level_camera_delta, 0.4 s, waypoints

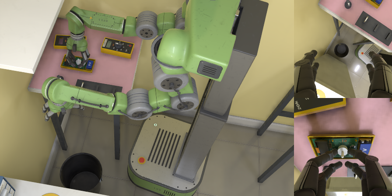R -244 1332 1003, -6 97 -25, 99 2 -15, 22, tips 18 -19 147, 18 19 147, -18 12 145, -18 -10 145. L -256 1224 684, -7 97 25, 93 -3 36, 126, tips 18 74 147, 18 -74 147, -18 -74 147, -18 74 147. Base. Camera 1366, 6 85 52, 100 -7 0

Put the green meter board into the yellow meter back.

R500500500500500500506t500496500i500503500m500504501r500496501 L500500500500500500500 B500500500
